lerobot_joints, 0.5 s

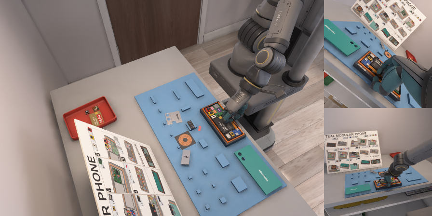R joints 0 -16 49 138 -29 26 78, 319 237 845, 1 12 -99, 100 -1 1, 2, tips 15 28 90, 16 49 89, 6 36 62. Torso joints 410. Base. Camera 684 509 1490, -23 -54 -81, -89 45 -4
{"j1.pos": 0.0, "j2.pos": -16.2, "j3.pos": 49.2, "j4.pos": 138.5, "j5.pos": -29.4, "j6.pos": 25.9, "j7.pos": 77.6, "grip.pos": 3, "thumb_x.pos": 14.8, "thumb_y.pos": 28.0, "thumb_z.pos": 90.4, "index_x.pos": 15.6, "index_y.pos": 49.1, "index_z.pos": 88.8, "middle_x.pos": 5.6, "middle_y.pos": 36.3, "middle_z.pos": 62.1, "t1.pos": 410.2, "forward.pos": 0.0, "left.pos": 0.0, "turn_left.pos": 0.0}

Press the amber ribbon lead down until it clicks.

{"j1.pos": -3.6, "j2.pos": -17.3, "j3.pos": 45.0, "j4.pos": 137.8, "j5.pos": -25.3, "j6.pos": 27.6, "j7.pos": 72.4, "grip.pos": 4, "thumb_x.pos": 14.9, "thumb_y.pos": 28.2, "thumb_z.pos": 90.4, "index_x.pos": 14.5, "index_y.pos": 52.2, "index_z.pos": 94.4, "middle_x.pos": 5.5, "middle_y.pos": 36.4, "middle_z.pos": 62.3, "t1.pos": 409.8, "forward.pos": 0.1, "left.pos": -0.1, "turn_left.pos": 0.0}
